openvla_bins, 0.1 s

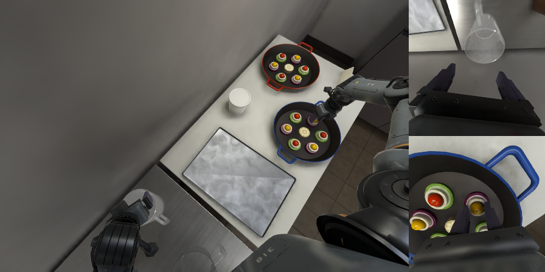R 573 -88 948, 0 37 93, 98 -17 7, 35. L -219 216 562, -24 1 97, -82 54 -21, 94. Base. Head -35 69. Camera 1894, 0 -37 -93

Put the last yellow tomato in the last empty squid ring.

128 126 124 128 128 128 94 128 128 128 128 128 128 255 128 128 128 128 128
